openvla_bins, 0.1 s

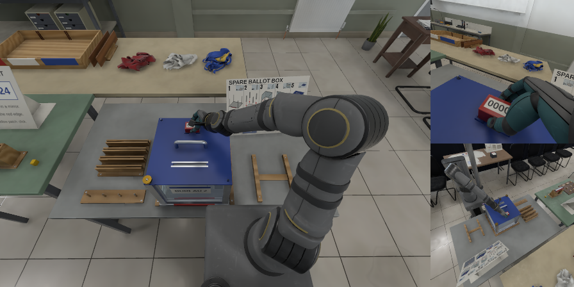R -90 -69 717, -57 44 69, 0 -84 54, 30, tips 12 17 104, 17 60 105, 3 60 105. Base. Head 0 56. Camera 820, 0 -56 -83

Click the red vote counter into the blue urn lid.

128 129 130 128 128 128 48 128 128 128 128 128 128 128 128 128 128 128 128 128 128
